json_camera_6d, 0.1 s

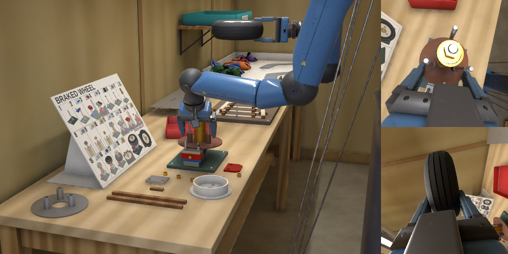R 264 -387 1904, -99 -4 16, 1 96 28, 68. L 26 16 1566, 10 67 73, 98 5 -18, 92. Camera 556, -1 -96 -28
{"right": {"position": [0.264, -0.387, 1.904], "rotation": [0.162, -0.274, 0.948, 0.008, 0.961, 0.277], "gripper": 0.068}, "left": {"position": [0.026, 0.016, 1.566], "rotation": [0.157, -0.739, 0.655, 0.982, 0.047, -0.181], "gripper": 0.092}}

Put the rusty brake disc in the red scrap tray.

{"right": {"position": [0.265, -0.389, 1.902], "rotation": [0.162, -0.276, 0.948, -0.018, 0.959, 0.282], "gripper": 0.058}, "left": {"position": [0.028, 0.029, 1.580], "rotation": [0.157, -0.740, 0.654, 0.982, 0.049, -0.180], "gripper": 0.092}}
